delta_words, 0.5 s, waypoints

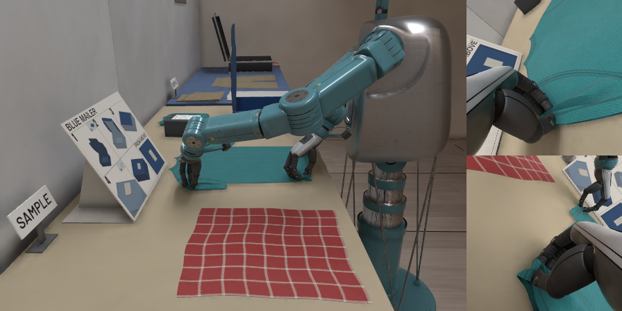R 208 490 1161, 0 100 0, -95 0 -30, 8, tips 17 41 119, 21 62 123, 4 67 123. L -136 490 1105, 0 100 0, 46 0 -89, 7, tips 17 -41 119, 21 -61 122, 4 -66 123. Base. Camera 503, -1 34 94, 100 2 0

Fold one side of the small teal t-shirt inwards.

R left 4 down 3 near 1 tipaway 0 open 1t499497502i500499501m500497500 L left 2 down 4 away 3 tipaway 0 open 7t499507504i500499502m500502502 B500500500
